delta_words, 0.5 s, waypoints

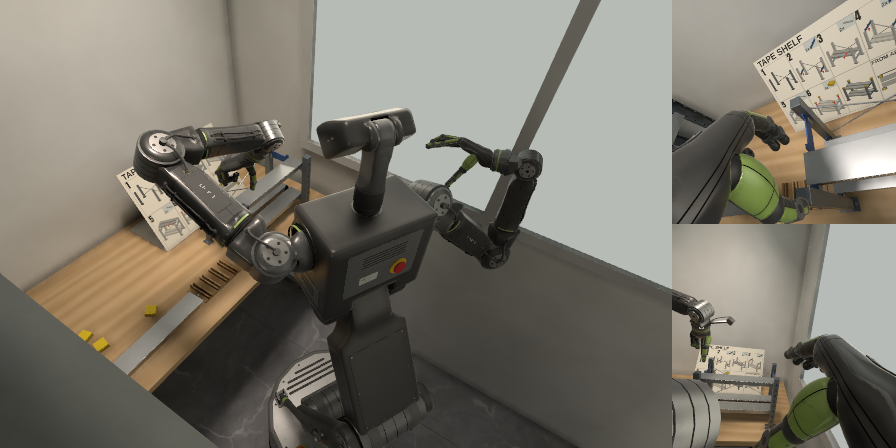R 336 617 908, -76 64 1, -47 -58 66, 96, tips 15 -12 123, 21 106 124, 4 106 125, -13 107 122, -28 104 102. L -227 761 949, -1 100 0, 97 1 -23, 66, tips 15 -7 124, 23 -87 126, 6 -87 126, -10 -40 66, -22 -39 59. Base. Camera 1863, 6 69 72, 100 -8 0

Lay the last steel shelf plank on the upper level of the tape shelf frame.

R right 1t500500500i500500500 L right 0 tipaway 0 close 1t500500500i500500500m500500500r500500500l500500500 B464478598
